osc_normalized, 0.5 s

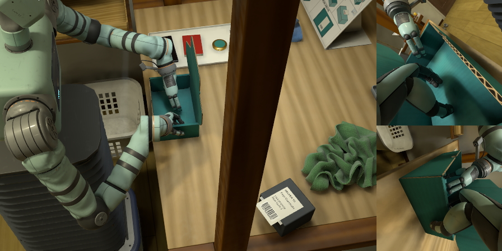R 424 -25 842, 58 -4 -82, 9 100 2, 9, tips 9 28 104, 18 49 104, 4 50 105. L 426 118 815, 18 -1 -98, -10 99 -2, 46, tips 9 -10 104, 17 -68 105, 4 -69 105. Base. Camera 309 -954 2082, 9 60 -79, 99 -17 -1

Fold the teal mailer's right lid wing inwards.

[-0.064, -0.128, 0.405, 0.166, 0.305, -0.074, -0.19, 0.020, -0.114, 0.006, 0.001, 0.126, 0.008, 0.000, 0.118, 0.003, 0.000, 0.000, 0.000, 0.000, 0.000, 0.000, -0.15, 0.000, 0.000, 0.000, 0.000, 0.000, 0.000, 0.000, 0.000, 0.000, 0.000, 0.000, 0.000]
